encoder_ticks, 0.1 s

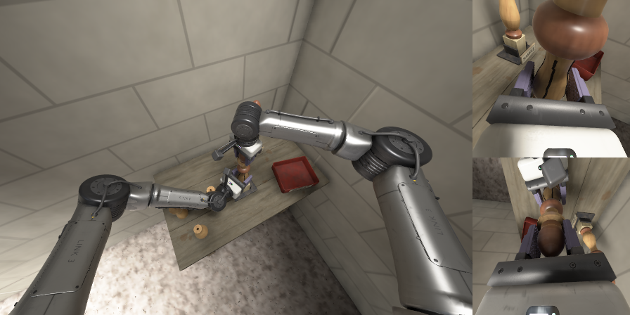R joints 86 23 -88 96 87 -91 121, 524 -55 1023, 0 0 -100, 76 65 0, 40. L joints 71 19 -121 95 -46 -45 -53, 529 -59 867, 67 -72 -17, -73 -69 0, 55. Torso joints 359. Base. Head -4 58. Camera 228 -5 1494, 53 -4 -85, -7 -100 0
3032,2314,1041,3136,3037,1017,3428,40,2860,2264,673,3133,1527,1537,1447,55,359,0,0,2048,2002,2708

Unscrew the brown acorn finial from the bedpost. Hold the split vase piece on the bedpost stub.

3032,2312,1042,3132,3036,1016,3291,30,2860,2264,673,3132,1526,1538,1448,45,359,0,0,2048,2003,2707
